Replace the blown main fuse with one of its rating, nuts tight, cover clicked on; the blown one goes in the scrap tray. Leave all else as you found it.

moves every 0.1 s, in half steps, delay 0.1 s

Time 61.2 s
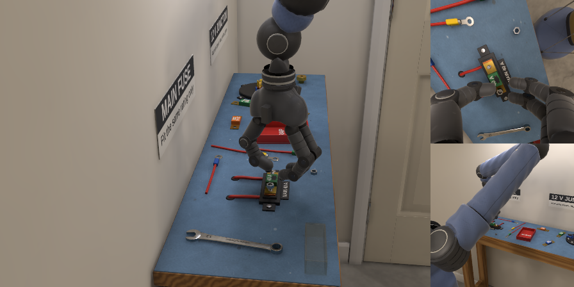C526 R526629471501600500578500437022t500477659i515521660m485522660e583502554

R486520483500520500500
R498518494
R502514499e494508502
R502508499
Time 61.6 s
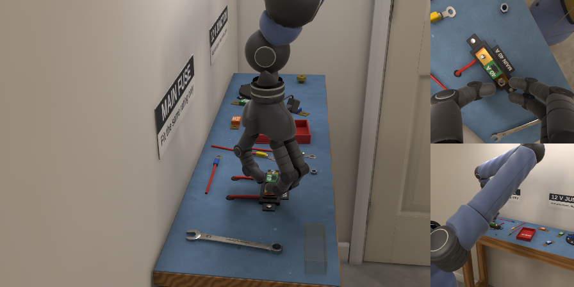C526 R522633467501600500565500424022t500477659i515521660m485522660e579507551

hold
hold
hold
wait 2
Rt500506500i500495500m500495500
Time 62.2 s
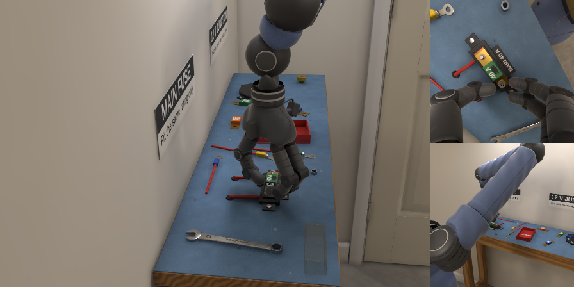C526 R522635467500600500565500424022t500477659i515521660m485522660e578507551

hold
Ri500495500m500495500
Rt500503500i500495500m500495500
Rt500503500i500495500m500495500
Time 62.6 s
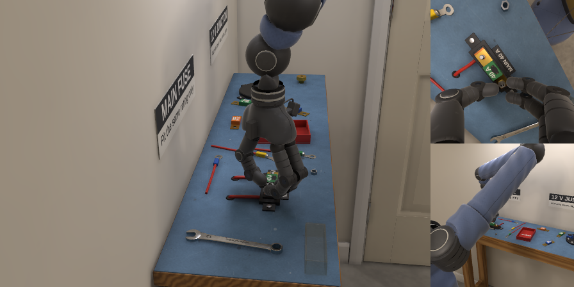C526 R522635467500600500565500424011t500483659i515516660m485517660e578507551

Rt500503499i500495500m500495500
Rt500501499i500498500m500495500
Rt500499499i500500499m500495500
Ri500501500m500495500
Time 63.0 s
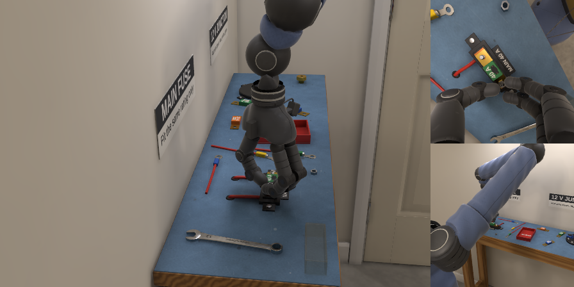C526 R522635467501600500565500424005t500484659i515513661m485511660e578507551

Rt500502499i500498499m500500499
Rt500504499i500496499m500501499
Rm500501499
R501494497
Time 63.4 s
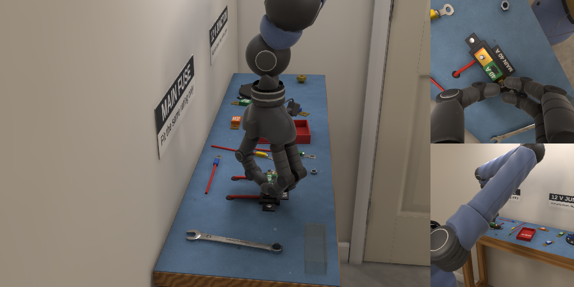C526 R522635467501600500565500424004t500485658i515513660m485509659e578507551

R501490497
R501484496i500495498m500499500
R498476492501498502500t500503498
R488476476501492502500
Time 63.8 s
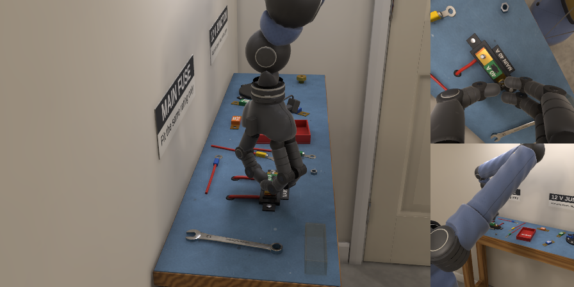C526 R522632467500600500566500425003t500485659i515513661m485509659e579506551

R475482455500486500500
R464496438500482500500e476502436
R456508428500478500500e469508424
R462522434501478502500e468520432
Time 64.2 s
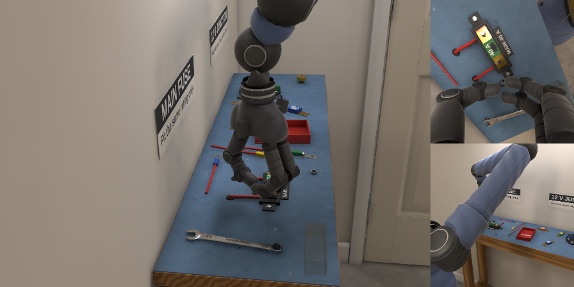C526 R515630457500600500574500432003t500485659i515513661m485508659e576505542

R475538455501482502500e471528455
R489544478499488503500e476530478
R498534492498494501500
R501522497
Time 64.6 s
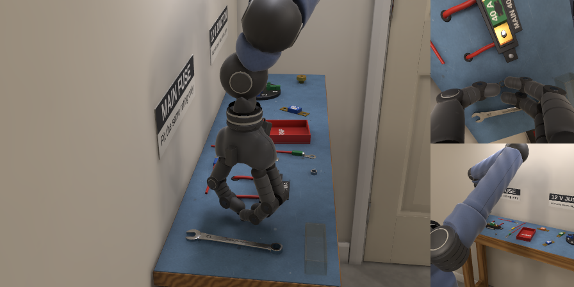C526 R510638449500600500581500441003t500485659i515513661m485508659e571509531

R501512497
R501504497
hold
hold
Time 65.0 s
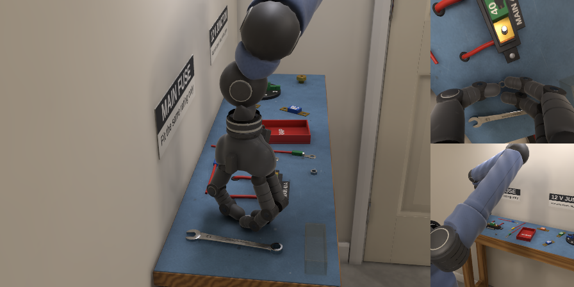C526 R510641449500600500581500442003t500485658i515513661m485508659e569511531

Rt500502499i500498499
Rt500500501i500499500
Rt500498500i500502500m500502500
Rt500497500i500503500m500503500
Rt500495500i500505500m500505500
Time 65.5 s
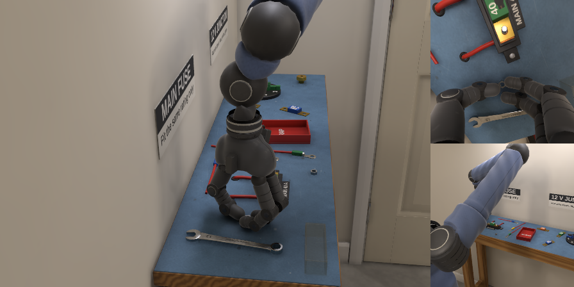C526 R510641449500600500581500442004t500485659i515513661m485508659e569511531

Rt500492500i500509500m500511501
Rt500488501i500515500m500516501
Ri500515499
Rt500493501i500509499
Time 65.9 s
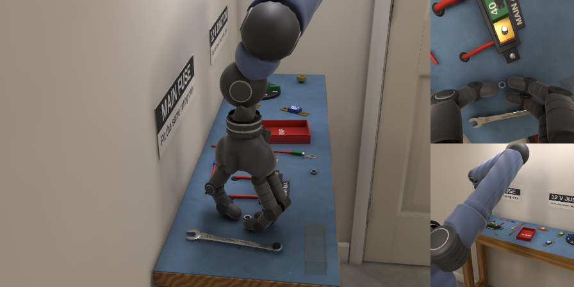C526 R510641449500600500581500442022t500476659i515522660m485519660e569511531

Rt500495501i500501500
Ri500497500
Rt500498500
Ri500498500
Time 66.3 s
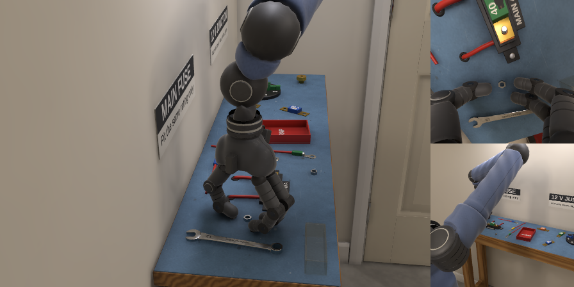C526 R510641449500600500581500442036t500469659i515529660m485527660e569511531

hold
R501494497
R503488497
R504478499500498500500t500502500
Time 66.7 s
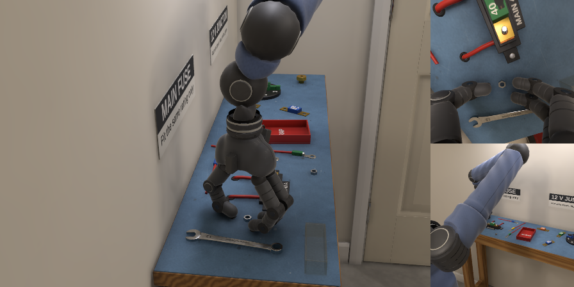C526 R510640449500600500581500442036t500469659i515527660m485527660e569511531

R505464503500492500500t500503500
R510456518501484502500
R522456537501476502500
R534464561500472500500e539464551
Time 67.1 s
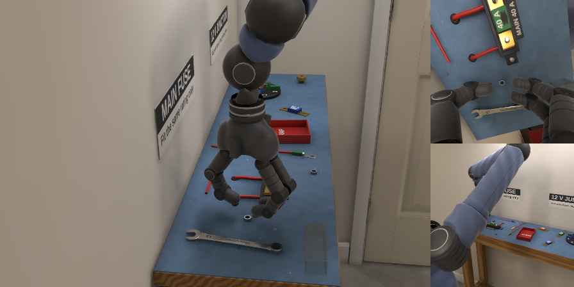C526 R511634451500600500585500447033t500471659i515527660m485527660e572507533

R544480578499468498500e543468564
R545492582500466500500
R544498578502466499500
R534508561502472499500
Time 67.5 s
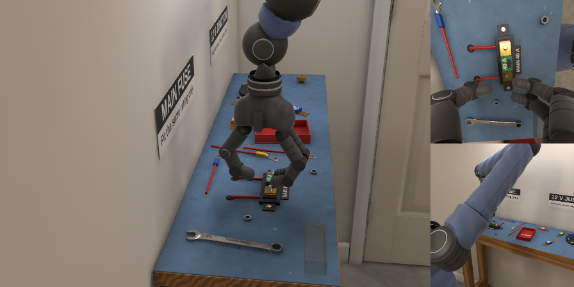C526 R521630468499600499596501471033t500471659i515527660m485527660e582499546

R522520537501482497500
R512526517501490497500
R503524503500496500500
R501518497
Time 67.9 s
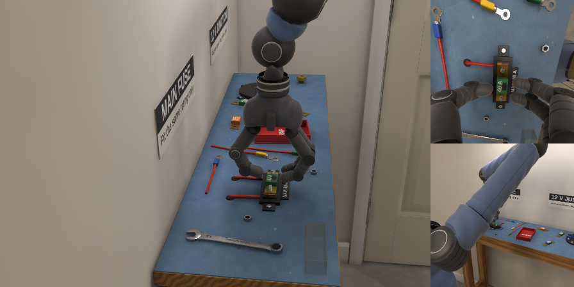C526 R525634476500600500599500483033t500471659i515527660m485527660e585499554

R503512497
R504506499
hold
hold
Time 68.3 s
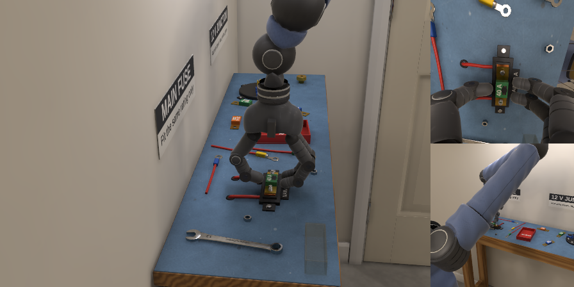C526 R525637476500600500599500483033t500471659i515527660m485527660e584501555

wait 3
Rt500504500i500495500m500495500
hold
Rt500504500i500495500m500495500
Rt500503499i500495500m500495500
Rt500503499i500495500m500495500
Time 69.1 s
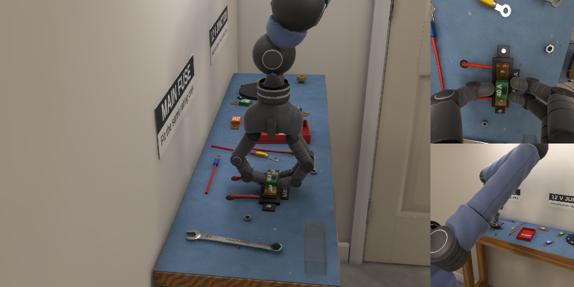C526 R525637476500600500599500483025t500475659i515523660m485522660e584502555

Rt500503500i500495500m500495500
Rt500498500i500499500m500501500
Rt500500499m500499499
Rt500503498i500498499m500498499
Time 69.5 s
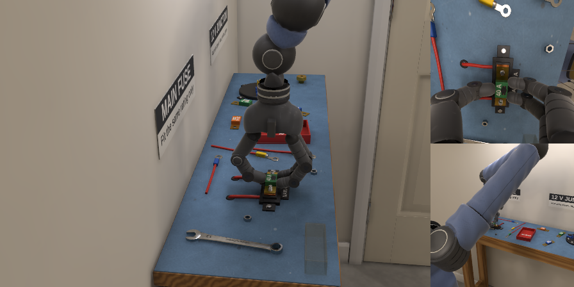C526 R525637476500600500599500483020t500476659i515519660m485519660e584501555

Rt500505498i500497498m500496498
R501494497
R501490497t500505499i500496499m500495499
R501480497e505488494
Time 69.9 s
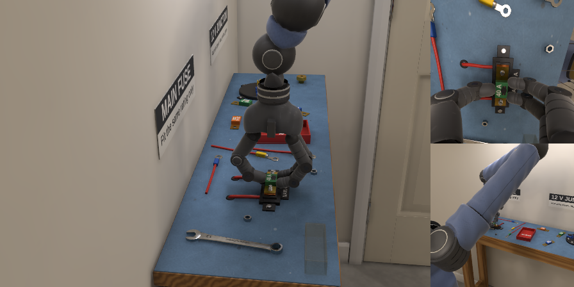C526 R525637476500600500599500483019t500477658i515519660m485518660e584501555

R501468497502500499500i500496499
R503458510504498499500t500504498m500496498
R507454527508498499500
R513462553510498499500
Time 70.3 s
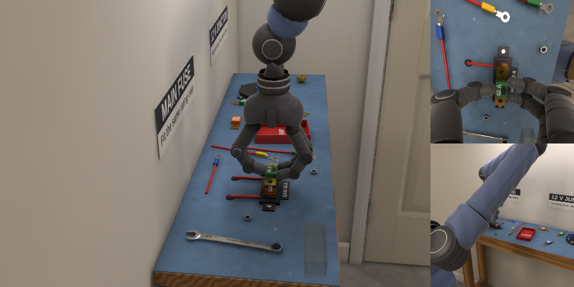C526 R525632476500600500599500483018t500478659i515518660m485518661e587497554

R518478578514496498500e529474512
R520490595516496497500e528484521
R521496598516496497500e518510543
R521498600516496497500e515516546
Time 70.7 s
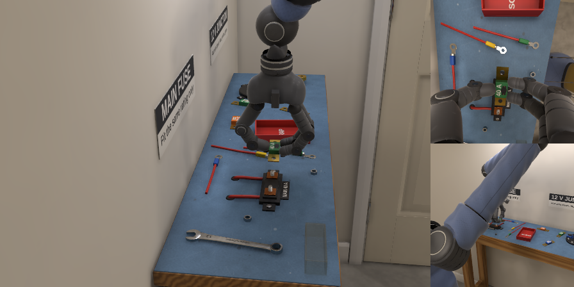C526 R528626493501600510599500486018t500478658i515518660m485518660e594491557

R522500602518496498500
R523496600518496498500
R523496600518496498500
R522498596518496498500e523490518
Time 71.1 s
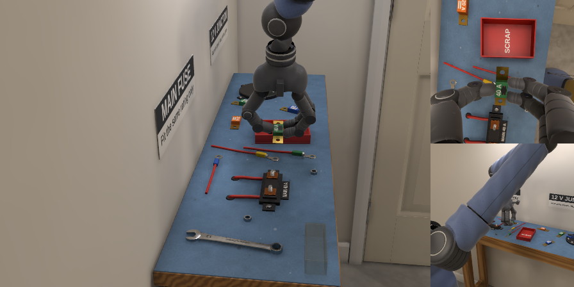C526 R533626515502598521599500489018t500478658i515518660m485518660e599492567

R520500588516498499500e519490513
R515502569514498498500
R511508547510498499500
R506510525
